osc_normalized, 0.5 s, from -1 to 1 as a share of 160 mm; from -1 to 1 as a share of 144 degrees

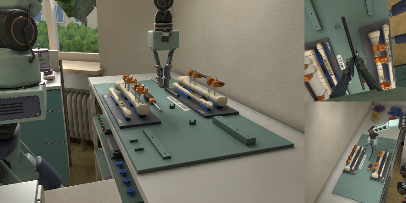R 503 67 129, 1 0 -100, -100 4 -1, 9. Base. Camera 131 -843 357, 32 90 -29, 94 -34 0

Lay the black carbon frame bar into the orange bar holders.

[-0.402, 0.503, 0.195, 0.000, 0.000, 0.000, 0.99, 0.000, 0.000, 0.000]
